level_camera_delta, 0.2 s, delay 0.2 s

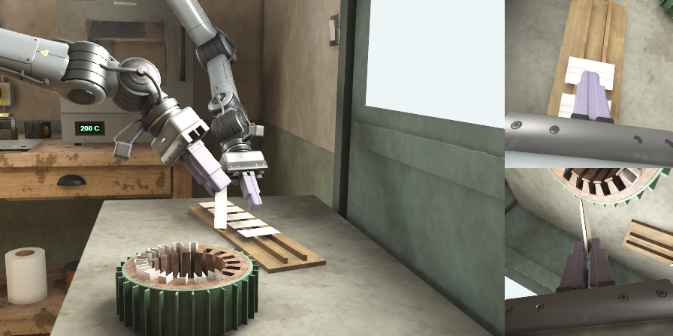R -53 177 835, 65 74 -16, -44 55 71, 10. L 9 278 1114, 29 71 -64, -91 0 -42, 0. Base. Camera 353, 0 18 98, 100 -1 0

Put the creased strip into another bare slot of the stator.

R483502459535558485497 L500500500500500500500 B500500500
